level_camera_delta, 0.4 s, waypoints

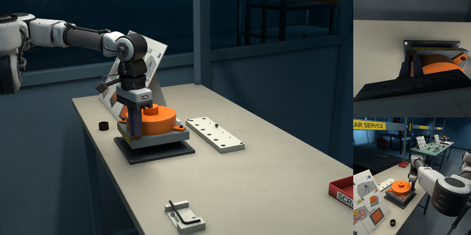R -121 406 1064, -1 100 0, -58 0 82, 9. Base. Camera 490, -1 33 94, 100 3 0

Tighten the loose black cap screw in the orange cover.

R500499499500573500515 B500500500
